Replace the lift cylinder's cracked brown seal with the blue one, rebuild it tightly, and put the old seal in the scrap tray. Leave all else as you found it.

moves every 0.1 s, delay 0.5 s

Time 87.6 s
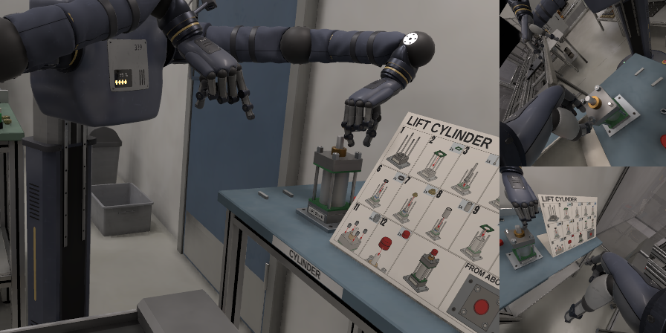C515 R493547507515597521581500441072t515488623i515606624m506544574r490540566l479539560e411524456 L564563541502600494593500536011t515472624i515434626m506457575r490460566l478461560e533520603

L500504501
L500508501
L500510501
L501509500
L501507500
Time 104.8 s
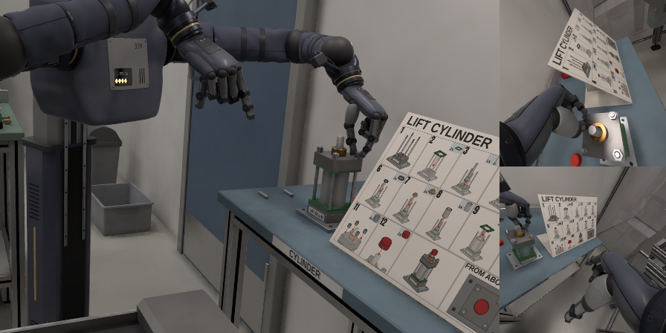C515 R493547506515597521581500441072t515488623i515606624m506544574r490540566l479539560e411524456 L565568541492599490422500563001t515464624i517441625m507455563r490457556l478458551e538523642

L499496500503542493500t499504500i500498500
L499497500502545492500i500499499
L498499500501545492500
L499500500500546493500
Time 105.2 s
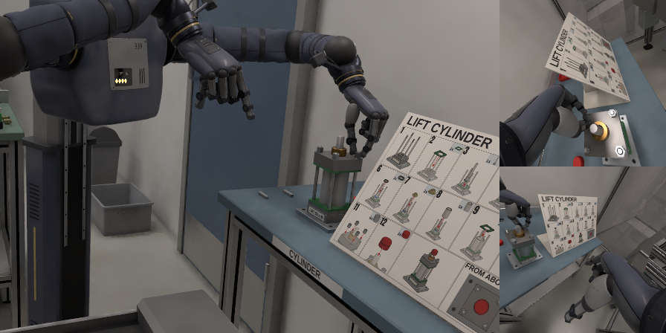C515 R493547506515597521581500441072t515488623i515606624m506544574r490540566l479539560e411524456 L565568541492599493430500572002t516465624i516440626m507455563r490457556l478458551e538523642

L500500500500548496500t500501500m500501505r500502504l500501501
L500501500500549498500t500501500i499499500m500502507l501502505
L500502500500549500500m500501508r500502507l500501504e497501455
L500503500500548500500t500501500r500500504l500501503
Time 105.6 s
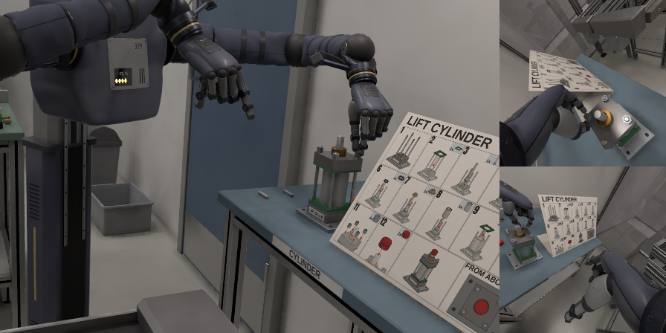C515 R493546507515597521581500441072t515488623i515606624m506544574r490540566l479539560e411524456 L565566541501600500485500599007t515468624i516437625m507455563r490457556l478458551e538525641

L500502500500545500500m499499504r500500504l500500502
L500502500501539500500r500500502
L500501500501523499500m500500502r500500502l501500502
Lr500500502
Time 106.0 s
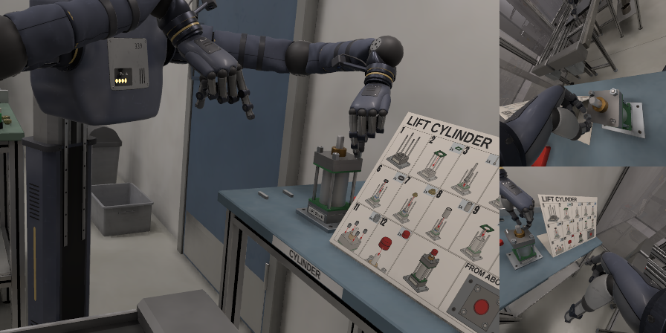C515 R493547507515597521581500441072t515488623i515606624m506544574r490540566l479539560e411524456 L565567541505600496561500579008t515469624i516436625m507457569r490459560l478460555e538530625

Lm500500501l500500502
L501500502501500500500r500501501
Ll500500501
hold
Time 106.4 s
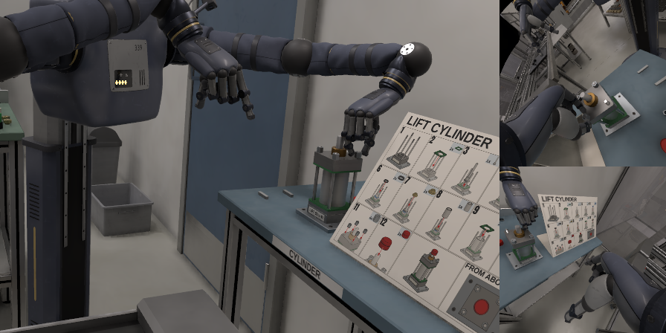C515 R493547506515597521581500441072t515488623i515606624m506544574r490540566l479539560e411524456 L564568541501600494593501537009t515470624i515436625m506457573r490459564l478460557e534527604

hold
Li500499500
Lt500496500i500504500
Li500504500
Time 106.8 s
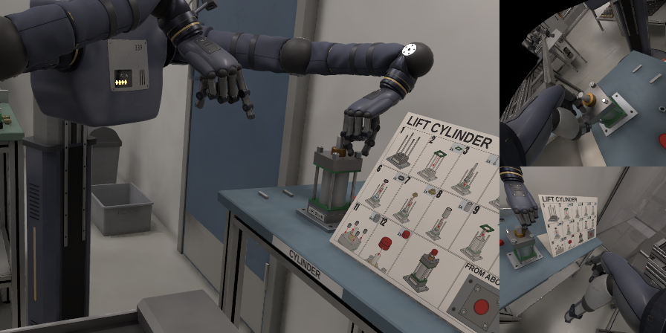C515 R493546507515597521581500441072t515488623i515606624m506544574r490540566l479539560e411524456 L565568541501600494593501536009t515470624i515436625m506457574r490460566l478460559e534527603

Lt500496500
Lt500496500i500504500
Li500504500
Lt500501500i500501500
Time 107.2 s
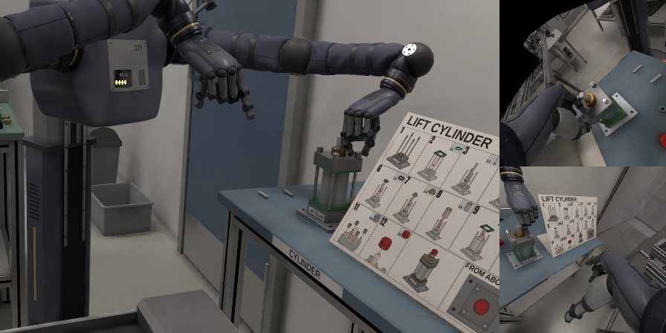C515 R493546507515597521581500441072t515488623i515606624m506544574r490540566l479539560e411524456 L565568541502600495593500536009t515470624i516436625m506457574r490460566l478460559e534527603

Lt501494498i501506498m500500499r500500499
Lt501487495i502512495m500500497r500500497l501500498
L500500500t502483494i503516494
Lm500500497r500500497l501500497
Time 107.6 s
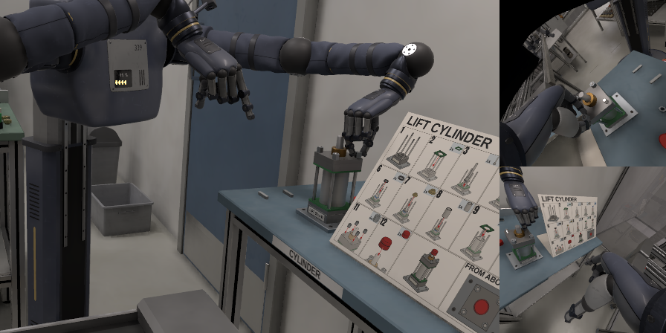C515 R493547507515597521581500441072t515488623i515606624m506544574r490540566l479539560e411524456 L565568541502600495593500536003t515466624i516440626m506457574r490460566l478460559e534527603

L500500500500489499500m500500497r500500497
L500499500500472499500m500500497l500500498e514506545
L500499501499459500500m500500497r500500497l500500498
L500500501499450500500m500500497l500499498e511504562
L500499500499447500500m500500497r500499497l500499498
L500499500499449501500
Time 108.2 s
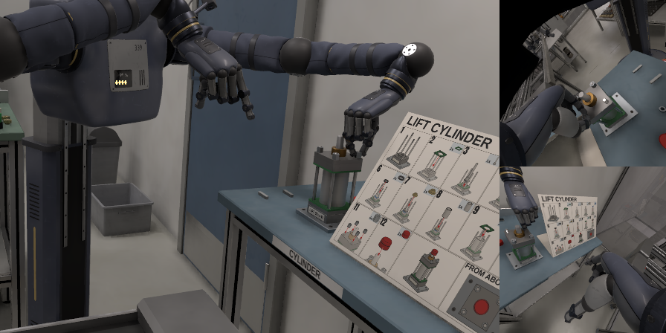C515 R493547507515597521581500441072t515488623i515606624m506544574r490540566l479539560e411524456 L565568541502600495593500536000t515464624i516442625m506456571r490460563l479460557e534527603

L501499500499452503500i502516494m500500497r500499498l500499498
L502499500499454505500e499488522
L502499501499454506500
L502499501498455507500m500499499r499499499l500499499
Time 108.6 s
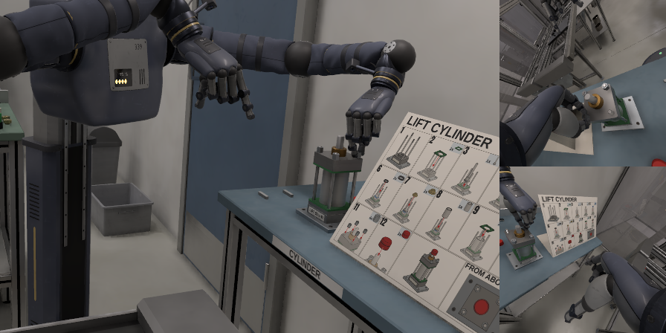C515 R493547507515597521581500441072t515488623i515606624m506544574r490540566l479539560e411524456 L565568541506600498552499586000t515464624i517441625m506456567r490460559l479460554e538529631

L502500502497456507500
L502500502496456507500e501512500
Re500499500 L502499502496466505500r500498499e501520497
L501499502498484502500
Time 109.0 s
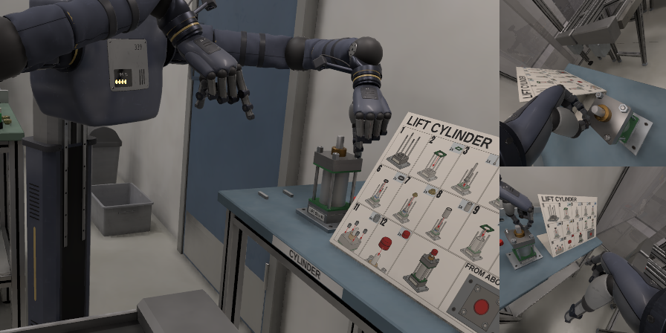C515 R493547506515597521581500441072t515488623i515606624m506544574r490540566l479539560e411524456 L564568541502600500492500600000t515464624i516441625m506456564r490459557l478459552e538526640

hold
hold
L501498501502512499500t501490497i501511496
L500497501503525497500t500497499i500503499
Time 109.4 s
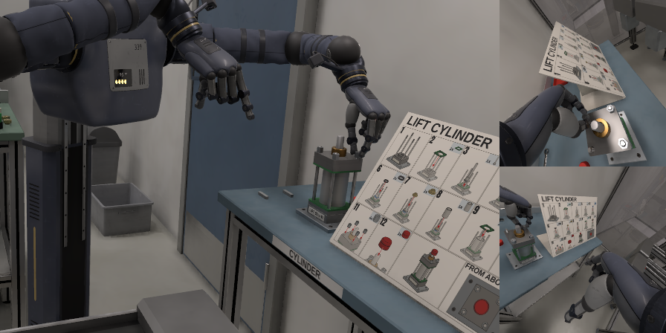C515 R493547506515597521581500441072t515488623i515606624m506544574r490540566l479539560e411524456 L565568541492599492427500569000t515464624i516441625m506455563r490458556l478458551e538528641

L500496501504536494500t500501500i500499500
L500495501504544493500t499502500i500498500
L499496500502548492500t499504500i500498500
L497499499500548492500
